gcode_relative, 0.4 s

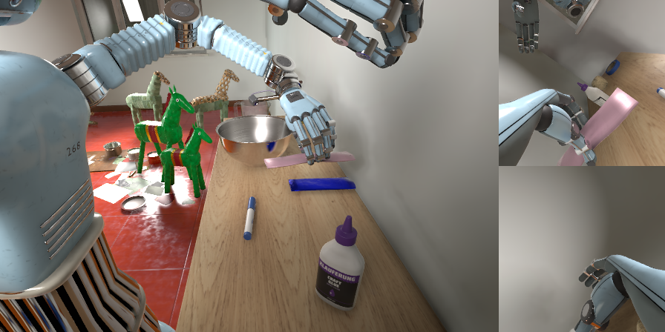R 555 -88 423, 36 69 -63, 81 -56 -14, 108, tips 16 23 126, 25 155 127, 7 155 127, -11 156 122, -28 156 103. L 595 145 153, 28 -14 -95, -9 98 -17, 53, tips 16 -55 128, 25 -125 127, 6 -125 127, -11 -133 123, -26 -130 106. Camera 461 -410 426, -1 88 -48, 100 -1 -4

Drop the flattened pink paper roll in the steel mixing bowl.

T2 G91 G1 X-28.4 Y83.1 Z28.3 A-2.6 B-0.4 C7.1 S38.2
